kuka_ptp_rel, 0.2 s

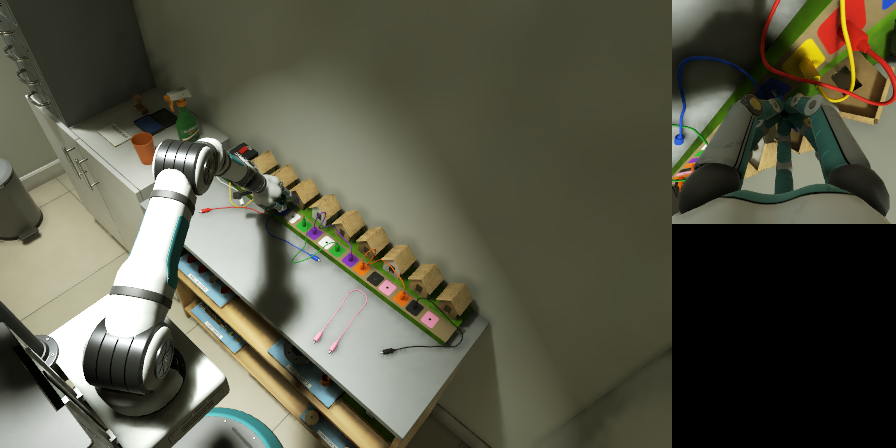R joints -33 63 76 -56 26 93, 716 325 67, 53 -8 -84, 83 -16 54, 11, tips 0 -14 147, 13 -4 146, 8 11 147, -8 11 147, -13 -4 147. Torso joints 774. Base. Camera 16 -450 1203, 51 39 -77, 66 -75 6

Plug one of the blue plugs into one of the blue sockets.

PTP_REL {A1 -0.74, A2 0.16, A3 1.38, A4 -9.66, A5 0.61, A6 10.10}
GRIP(0.0)
